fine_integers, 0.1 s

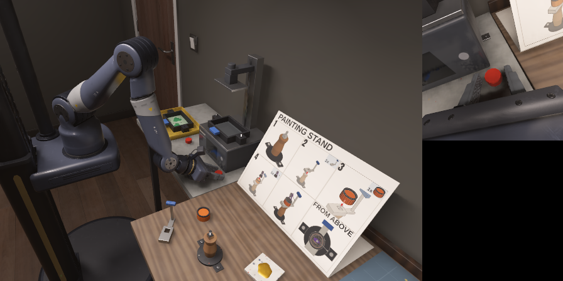R 470 -308 18, 85 -7 -51, -9 -100 0, 44. Base. Camera 41 -1019 699, 41 73 -54, 88 -48 2
47035,-30819,1804,26952,-1179,15255,4381,0,0,0

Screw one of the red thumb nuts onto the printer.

47081,-30859,1756,26954,-1178,15250,2481,-1,2,2
